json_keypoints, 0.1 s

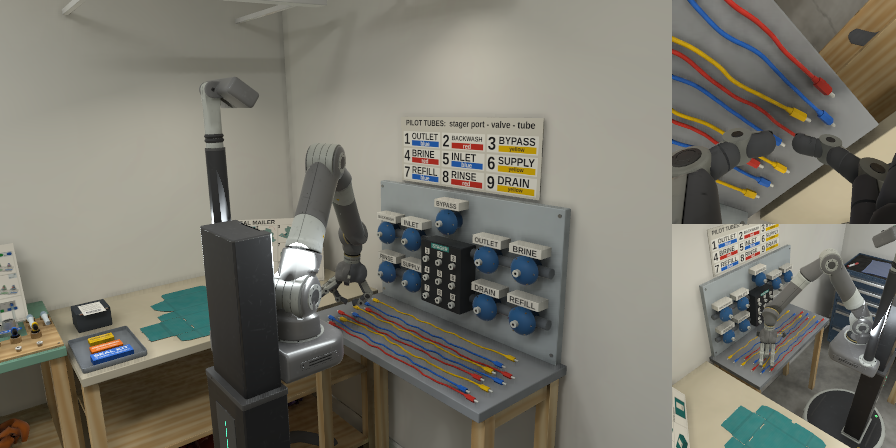R 475 318 75, 3 17 -99, -64 76 11, 16, tips 0 -21 158, 30 125 157, 0 18 160, -30 125 157. Base. Camera -611 -1155 810, 56 80 -23, 81 -58 -4
{"arm": {"points": [470.9, 298.5, 193.6, 486.3, 304.9, 73.5, 463.4, 332.0, 77.3], "thumb": [0.0, -20.6, 157.9], "index": [30.3, 124.7, 156.9], "middle": [0.0, 18.4, 160.0], "ring": [-30.3, 124.7, 156.9]}, "base": [0.0, 0.0, 0.000]}

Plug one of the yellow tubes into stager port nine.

{"arm": {"points": [471.2, 311.5, 201.5, 488.7, 319.1, 81.7, 461.8, 342.4, 84.5], "thumb": [0.0, -20.7, 157.8], "index": [30.3, 124.5, 157.2], "middle": [0.0, 18.3, 159.9], "ring": [-30.3, 124.5, 157.2]}}
